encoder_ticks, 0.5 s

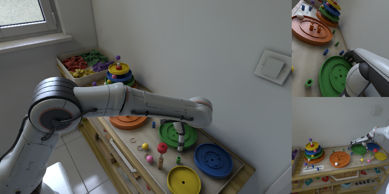R joints 19 26 87 21 72 -113, 674 -74 27, 1 0 -100, 58 82 0, 136, tips 22 -30 166, 30 167 163, 5 170 163, -17 166 162, -40 162 135. Torso joints 348. Base. Camera 215 -412 663, 50 62 -61, 79 -61 2
2269,2349,3040,2289,2870,758,136,22,-30,166,30,167,163,5,170,163,-17,166,162,-40,162,135,348,0,0,2048

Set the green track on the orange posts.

2270,2348,3039,2285,2874,759,136,22,-33,166,30,169,162,5,172,161,-18,168,161,-40,163,134,348,0,0,2048
